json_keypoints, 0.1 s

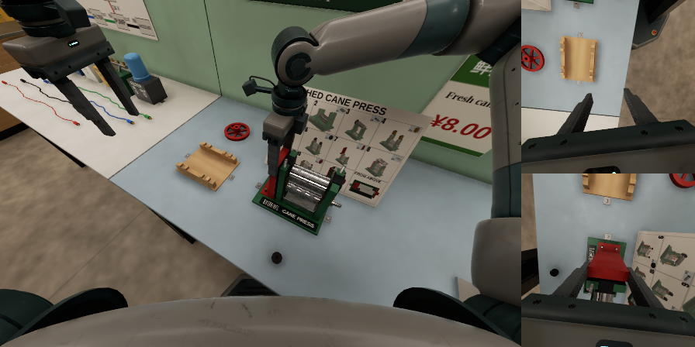R 459 -55 1008, 0 0 -100, 87 -50 0, 80. L 479 332 1130, 0 0 -100, -97 26 0, 69. Base. Head 0 52. Camera 130 2 1379, 61 0 -80, 0 -100 0
{"right": {"points": [458.9, -54.8, 1127.5, 415.3, -29.7, 1007.7, 501.8, -79.6, 1007.4]}, "left": {"points": [479.5, 332.3, 1249.7, 436.0, 343.6, 1129.8, 522.2, 320.6, 1129.6]}, "base": [0.0, 0.0, 0.000], "head": [-0.001, 0.916]}

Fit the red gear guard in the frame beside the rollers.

{"right": {"points": [459.1, -54.6, 1126.8, 408.0, -25.4, 1007.0, 509.2, -83.7, 1006.6]}, "left": {"points": [479.8, 332.0, 1249.6, 436.3, 343.5, 1129.8, 522.5, 320.5, 1129.5]}, "base": [0.1, 0.0, 0.000]}
